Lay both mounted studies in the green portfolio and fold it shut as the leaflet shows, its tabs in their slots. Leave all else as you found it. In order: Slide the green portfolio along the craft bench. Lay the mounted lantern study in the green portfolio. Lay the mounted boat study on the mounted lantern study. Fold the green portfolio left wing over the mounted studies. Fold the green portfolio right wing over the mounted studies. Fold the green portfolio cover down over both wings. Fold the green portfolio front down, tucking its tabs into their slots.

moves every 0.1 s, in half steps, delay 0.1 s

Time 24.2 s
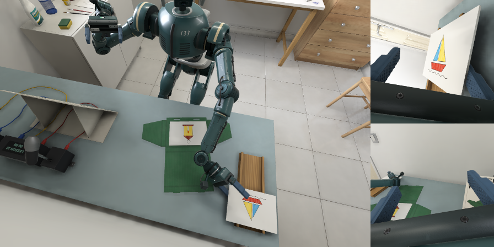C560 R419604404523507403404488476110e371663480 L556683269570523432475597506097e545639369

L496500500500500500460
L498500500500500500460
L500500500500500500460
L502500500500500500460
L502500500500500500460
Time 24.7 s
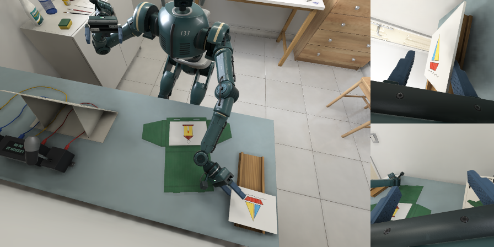C560 R419604404523507403404488476110e371663480 L555683269570523432475597506052e545639369

L500500500500500500460
L498500500500500500466
hold
hold
hold
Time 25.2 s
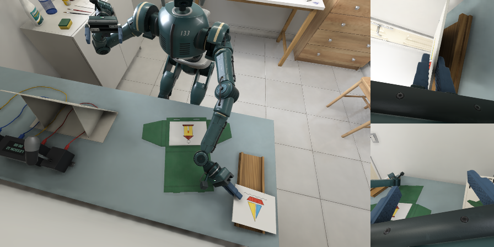C560 R419604404523507403404488476110e371663480 L555683269570523432475597506007e545639369

hold
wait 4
L498498500
L498498502
hold
L498500500
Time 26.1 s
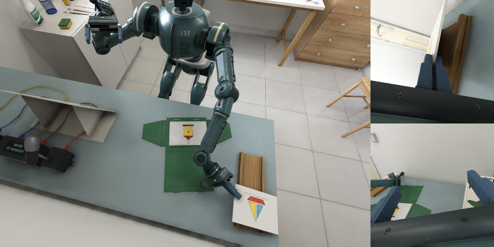C560 R419604404523507403404488476110e371663480 L555683269570523432474596506003e545639369

hold
hold
L498500502
hold
hold
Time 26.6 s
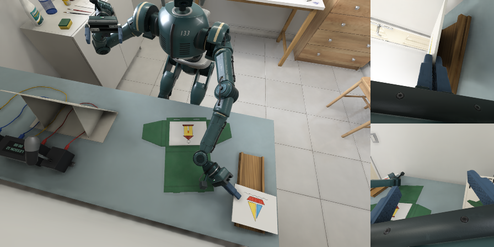C560 R419604404523507403404488476110e371663480 L555683269570523432475596506003e544639369

hold
L494480505
L483462513
L469450532500498502500
L456450551500498504500
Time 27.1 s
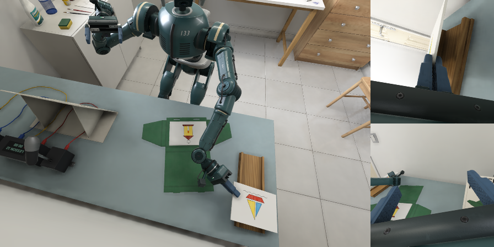C560 R419604404523507403404488476110e371663480 L552677271570523432474596506003e546636369

L444452572499494508500
L435456587501492510500
L428464597501492510500
L428472601501490510500
L428478603501490512500
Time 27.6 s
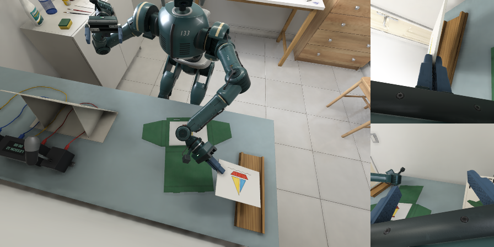C560 R419604404523507403404488476110e371663480 L536666293571529435466594505003e551622370

L425482604501490512500
L425486604503490510500e466482501
L425488604503490510500e449464506
L423490606501490512500e435446515
L423494606501490510500e422440524
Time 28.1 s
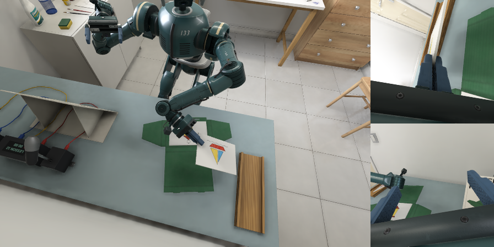C560 R419604404523507403404488476110e371663480 L516661321572538442456590504003e545614371

L425498606503490510500e413440531
L425502606503488510500e408442541
L430508601501490510500e410450545
L441516586501490510500e420462546
L457526565501492508500e439486531
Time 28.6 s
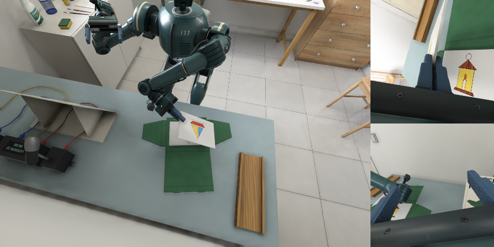C560 R419604404523507403404488476110e371663480 L497662348573545449448586500003e523599380

L468532544
L484522523502498502500
hold
hold
hold
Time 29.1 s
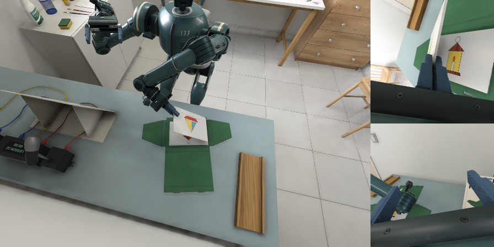C560 R419604404523507403404488476110e371663480 L492666356573548452445584499003e514598384

L496518500
L494532500
L494532500
L496522500500500500512
hold
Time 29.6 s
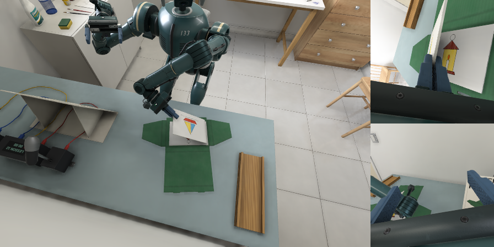C560 R419604404523507403404488476110e371663480 L491672356574547452446584499003e512602383

L500504500500500500525
L498508500
L492518499500500500521
L488526499
L488532499500500500512
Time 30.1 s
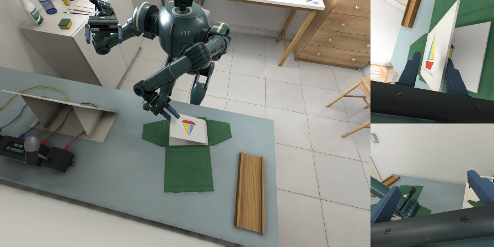C560 R419604404523507403404488476110e371663480 L490675355574547452445584499042e510604383

L488538499
L490544499
L490546501
L492542501
L494524500
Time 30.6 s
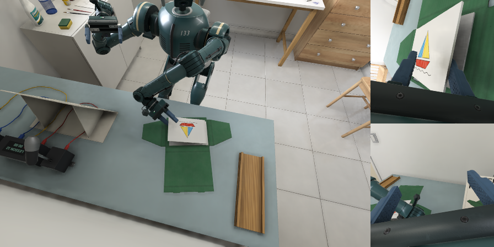C560 R419604404523507403404488476110e371663480 L487686355574547452446584499050e505612383

hold
L500502500
hold
hold
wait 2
L488498499
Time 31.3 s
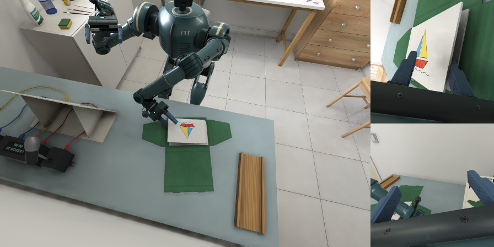C560 R419604404523507403404488476110e371663480 L487688355574547452446584499050e504615383

L476498500
L470500500
L468500499
L464494499
L464488501500500502460
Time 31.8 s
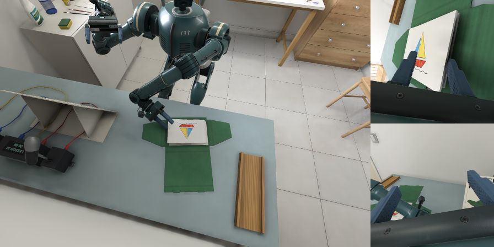C560 R419604404523507403404488476110e371663480 L481688355574547452446584499050e500617385

L480480502505498508460
R504500496502500500460 L500476504513496519460
R522506480506500500460 L534482507520494532461
R543516461514500501460 L561490511525490540500
R567542443524500504460 L581496511527488542500
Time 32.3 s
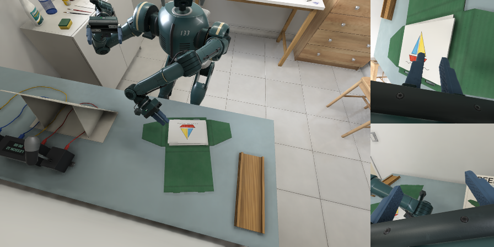C560 R420604402523509403404488476099e371662478 L479684356568561459435576504021e506612383

R580566432530500504460 L589498511525486542500
R586580429534498505460 L596498510525486540500
R586584433536498505460 L598496508523488538500
R586590435536500507460 L602496504519490536500e670500512
R585590437536500507460 L602496502517490534500e662510529
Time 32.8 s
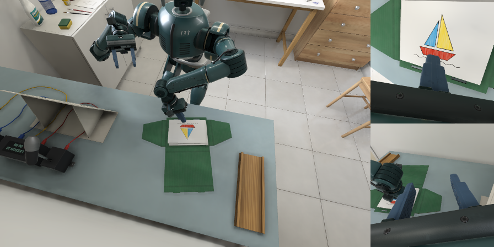C560 R441622385523536410404492472054e379656455 L503683359542589483410544509000e548604375

R583592438536500505460 L602494502516492531500e663540541
R585594439536500505464 L606492501516492529500e658562555
R585592443536502505500 L611492497514492527500
R583594444536502505500 L615492495512494525500
R583596446536500507500e588506451 L619492496510496521500
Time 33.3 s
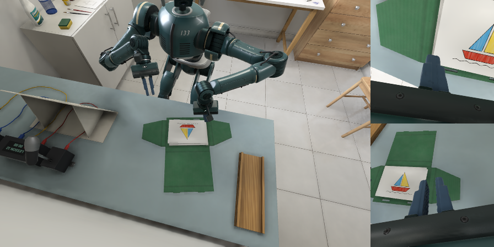C560 R464646368520565426405496471009e398655435 L530681360514599498401514506000e592615388

R580596448536500507500e594506455 L621496494511496517500
R576596454536502505500 L619502492507496511500
R565588463530502504500 L607508489
R548576474522500502500 L585516489
R530560482512500501500 L557524493
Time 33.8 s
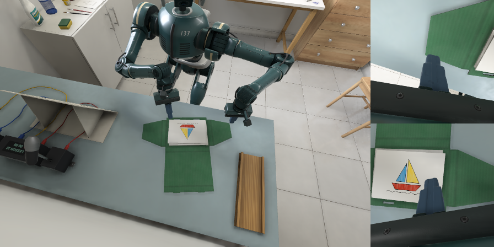C560 R484672355514586450404499471000e422656424 L561680358499600505400499504000e612633409

R513534491 L528518496
R504512496502500498500
hold
hold
R496534500 L496534498
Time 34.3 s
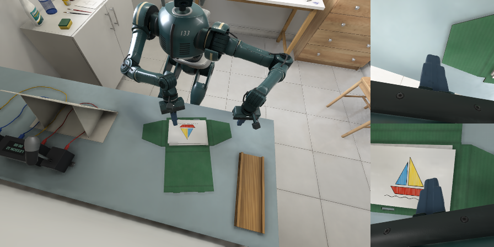C560 R488680353514589455404500471000e427657423 L568684357500600505400500504000e614636413

R492568501 L492566497500502500500
R494572500 L494570498
R498552500 L496552500500502500500
R500536502 L500536500
R498524500 L500522500
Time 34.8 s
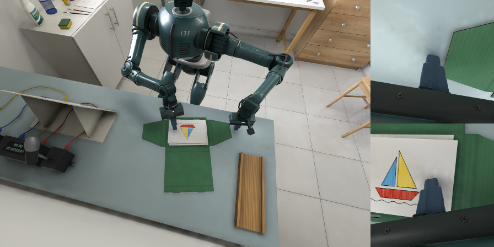C560 R487693353514588456404500471000e426663426 L567697356500600506400500505000e614635411

R498520500
L500510500
hold
hold
R498528500 L492506499
R498532500 L486504499
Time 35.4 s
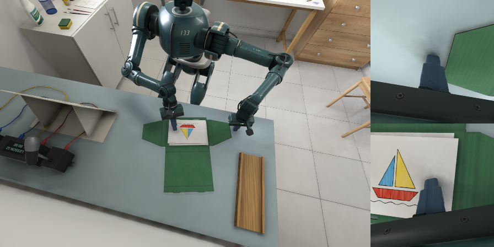C560 R487694353514588454404500471000e425664426 L567699356500600505400500505000e614635411

R498534500 L480502498
L482502497
L486502497
L488500497
L492494497
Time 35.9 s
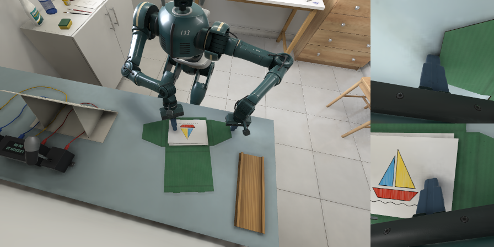C560 R487694353514587453404500471000e425664427 L564698356501600505400500505000e612634409

L492490497
L492484497
L490480497498500502500
L490478497484500503500
L488478497470498504500
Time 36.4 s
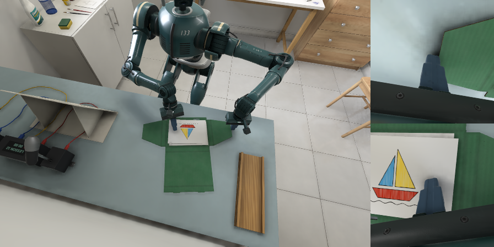C560 R488694352514587453404500471000e425664427 L563695356501600503400501504000e612634409

L488478497464494503500
L486476497464492503500
L484476497464492503500
L482478497464494501500
L480478496466494501500
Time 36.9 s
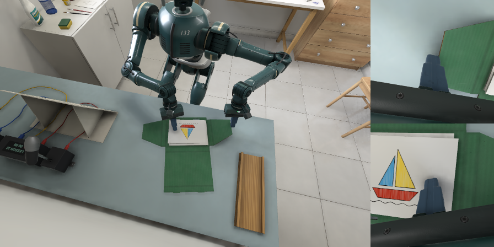C560 R488694352514587453404500471000e425664427 L561688356502595470400501497000e617640419

L476476496468496499500
L474474496473500492500
L470474496479502484500
L462476497488502479500
L456476496492502475500
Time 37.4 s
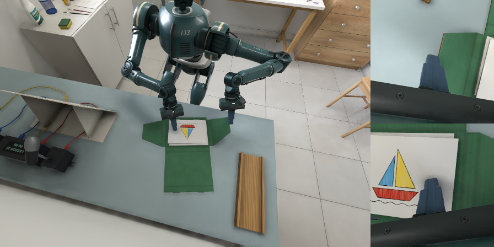C560 R488694352514587453404500471000e425664427 L556681356511584447401510494000e617640420

L450482496496504480500
L446490496501506488500
L444500496504508504500
L448512496502512520500
R498534502506502502500 L470516494499522534500
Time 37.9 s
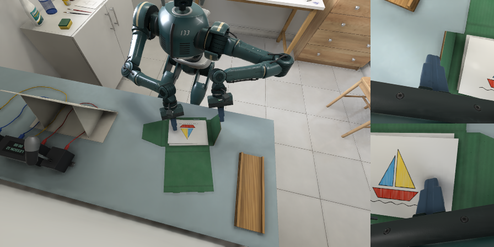C560 R488694352515587453404500471000e425664427 L544676356517581444402519498000e608629402

L490524497499534540500
L500540498499542538500
L498558502497546532500
L492560497492544525500e523544590
L488554499488542521500
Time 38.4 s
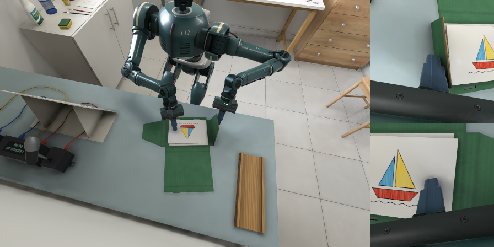C560 R488694352514587453404500471000e425664427 L541685356472578445406488531000e618641424

L484548499487536515500
L484544499485530511500
L486524499492518505500e504486502
L488508499498506502500e501484490
L480498498e498488480
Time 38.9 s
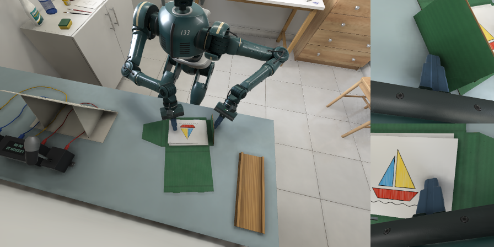C560 R488694352514587453404500472000e425664427 L537693356450568446418483555000e620643434

L470496498
L466496497
L460494497502504500500e491484457
L464488497502510498500e493478461
L472488496502518494500
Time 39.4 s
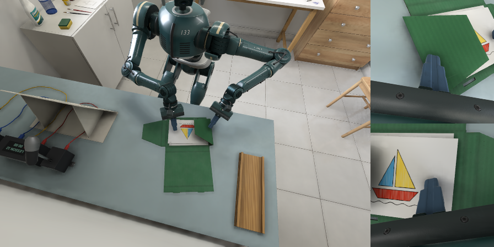C560 R488694352514587453404500472000e425664427 L531692356450569448419484556000e619641427

L473488488501532486500
L464488477502546480500
L452490470502552478500
L447490466502556476500
L445492465502556476500
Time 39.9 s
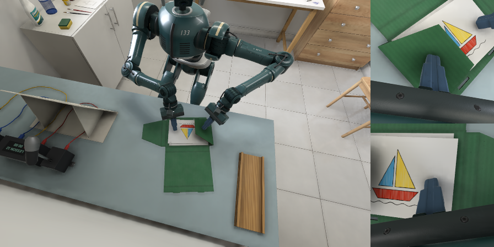C560 R488694352514587453404500472000e425664427 L522688352446577468443494582000e614635413

L446494468502552476500
L456504474501540482500
L467512481501528488500e456480452
L481518488498516494500
L491520493
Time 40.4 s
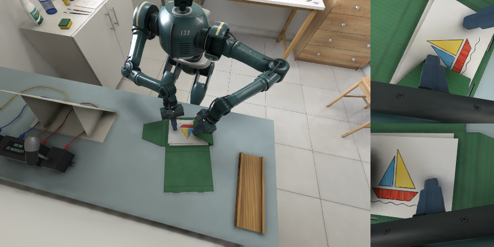C560 R488694352514587453404500472000e425664427 L510688345451586489477500597000e600628392

L496524496
L500524498
L502524498
L504522498
L506518498
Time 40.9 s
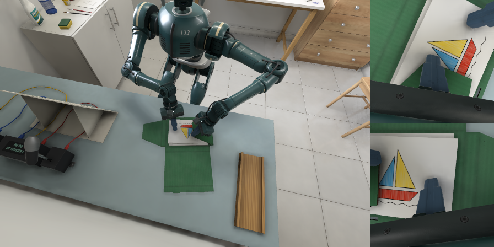C560 R488694352514587453404500472000e425664427 L510693345451586488478501597000e598629391

hold
L504510498
hold
L506508498
R496536500 L518498501502502498500
R496538500 L534486505502504496500
L552482508503504492500
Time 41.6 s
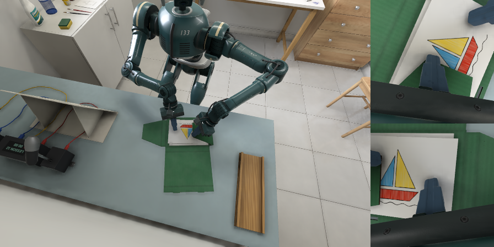C560 R488694352514587453404500471000e425664427 L511693345451586489478500598000e599629392

L561484511503504488500
L567490513505506482500
L567498513506508478500
L565504513506508474500
L565512515504508472500
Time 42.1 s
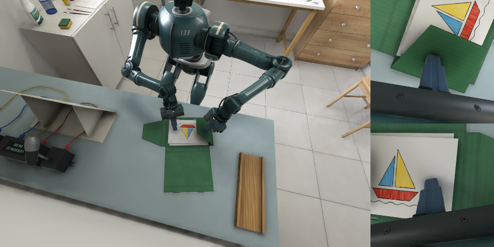C560 R488694352514587453404500471000e425664427 L527689349461592493484500599000e606630399

L559520513504506472500
L552526508504502476500
L536530503503500484500
L520530502503500490500
L506528498
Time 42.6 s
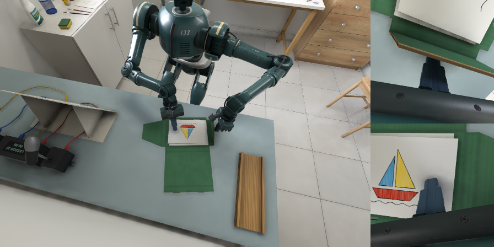C560 R488694352514587453404500471000e425664427 L541694353481598497488500599000e608631402

L500524496
L500516496
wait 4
L500504496
L500506494
hold
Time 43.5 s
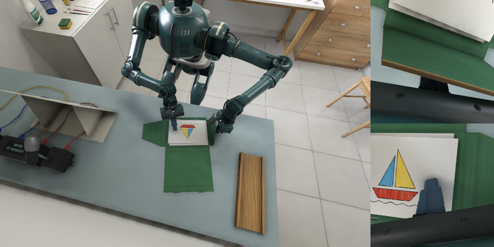C560 R488694352514587453404500471000e425664427 L542698353483599498488500599000e608632402

hold
R496540502 L488504495
R496542502 L478500496
L478500496
L484500497500500502500
L488496497500500504500
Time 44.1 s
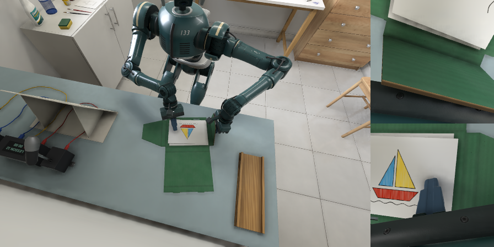C560 R488694352514587452404500471000e425664427 L539698352483599498488500599000e606631399

L488492497499500508500
L482490497499500514500
L476490498498500520500
L470492498498502524500
L466498497498502526500
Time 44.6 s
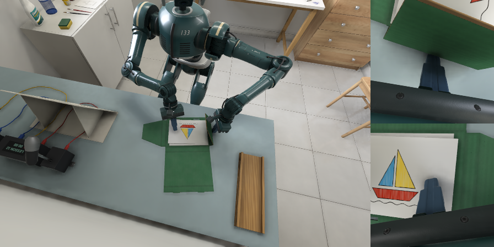C560 R488694352514587452404500471000e425664427 L537696352475597496487500599000e607632401

L466506497498502526500
L472516498498500524500
L478520498499500518500
L486520499501500512500
hold
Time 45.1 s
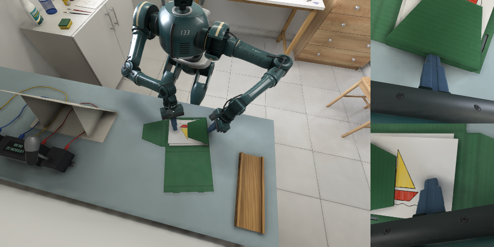C560 R488694352514587452404500471000e425665427 L531694352455589494487501599000e610633404

hold
R496538502 L490520499
R496534502 L486522499
L484524499
L482526499
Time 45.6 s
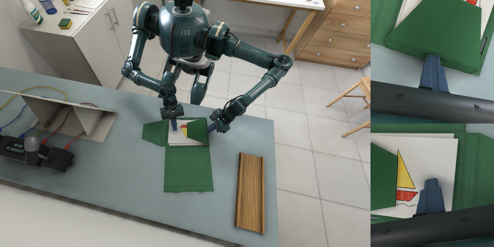C560 R488694352514587452404500471000e425664427 L530694352453588494487500599000e610633404

hold
hold
hold
hold
hold
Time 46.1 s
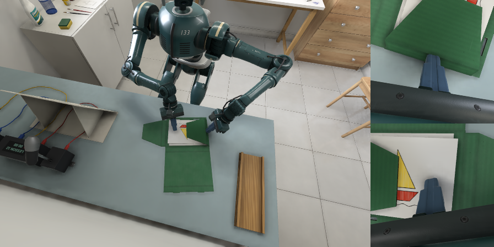C560 R487694352514587452404499472000e425664427 L529695352453588494487500599000e609633404

hold
hold
hold
hold
hold
